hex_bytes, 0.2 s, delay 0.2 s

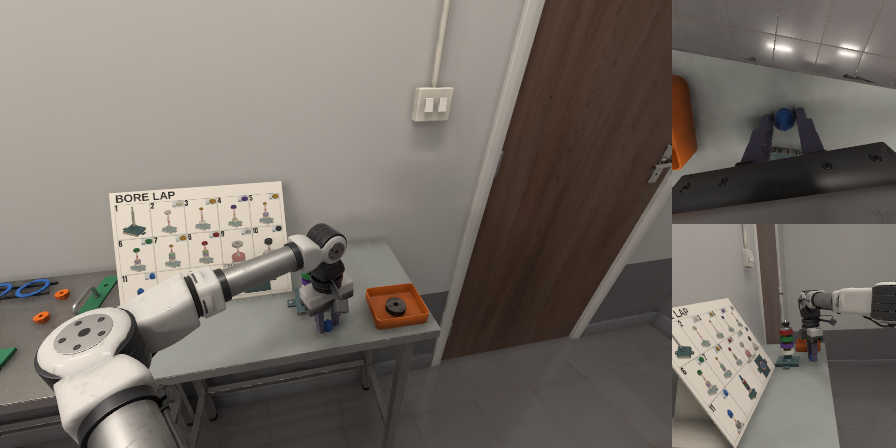R -19 535 465, 0 100 -1, -83 0 -56, 30. Base. Camera 551, 0 50 87, 100 0 0

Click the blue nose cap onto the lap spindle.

8008007D3800800800FF8800800800
